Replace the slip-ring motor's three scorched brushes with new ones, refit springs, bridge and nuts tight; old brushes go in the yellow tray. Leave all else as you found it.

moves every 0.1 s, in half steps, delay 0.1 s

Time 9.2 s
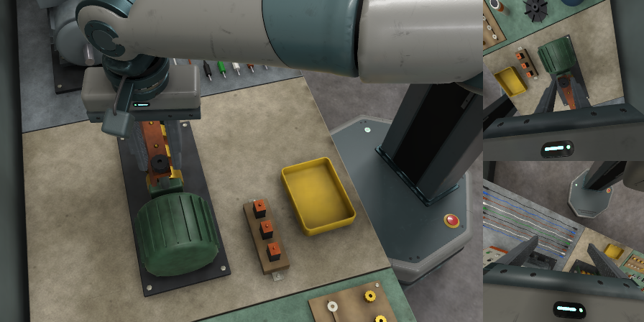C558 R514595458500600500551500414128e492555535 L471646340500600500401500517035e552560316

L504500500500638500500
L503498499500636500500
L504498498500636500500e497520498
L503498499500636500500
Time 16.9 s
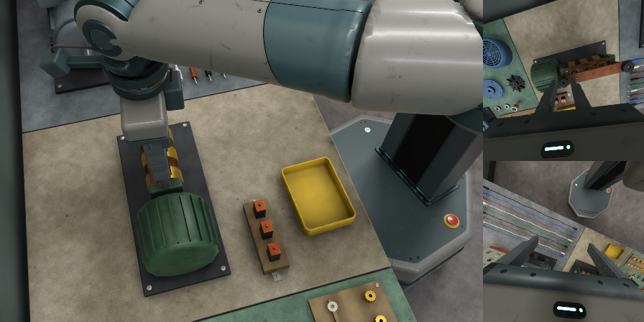C558 R514595458500600500551500414128e492555535 L471646340500600500495500600034e552566313

L503498499500636500500
L503498499500638500500e497514501
L503500499500636500500
L503500499500636500500
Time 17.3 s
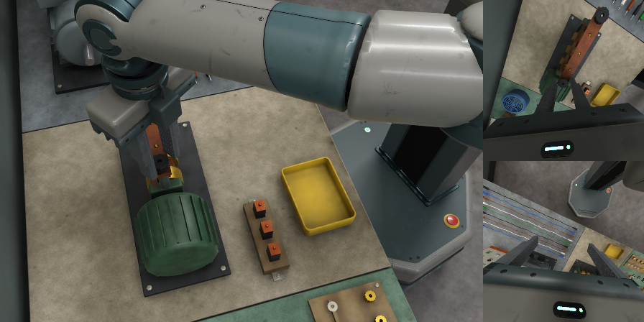C558 R514595458500600500551500414128e492555535 L471646340500600500577500564034e552570312

L504498500500636500500
L503498499500638500500
L503498499500638500500
L503500499500636500500
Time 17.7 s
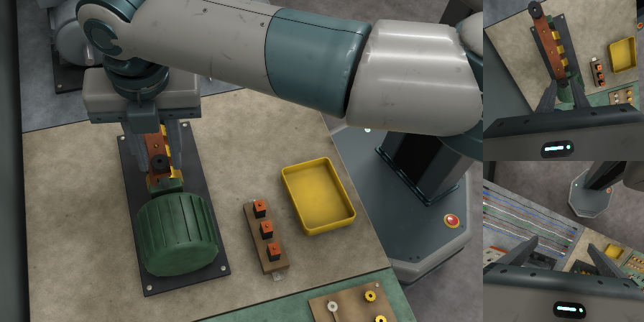C558 R514595458500600500551500414128e492555535 L471646340500600500600500496034e552572312

L504498498500636500500
L503498499500636500500e496512502
L504498498500636500500
L504500500500636500500
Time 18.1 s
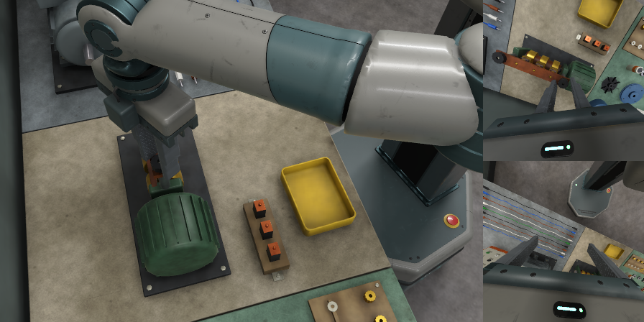C558 R514595458500600500551500414128e492555535 L471646340500600500557500417034e552574311

L504500500500630500500
L503498499500592500500
hold
hold
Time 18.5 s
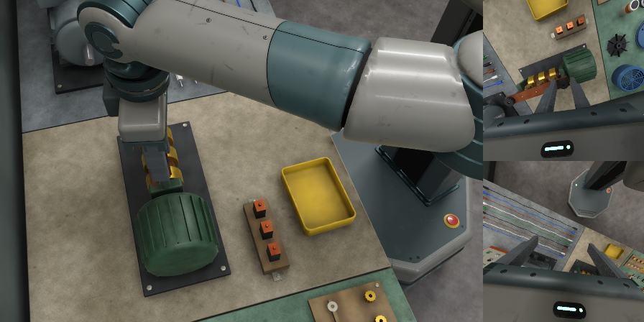C558 R514595458500600500551500414128e492555535 L471647340500600500502500400034e552576311

L504498500500502500465
hold
hold
L503498499
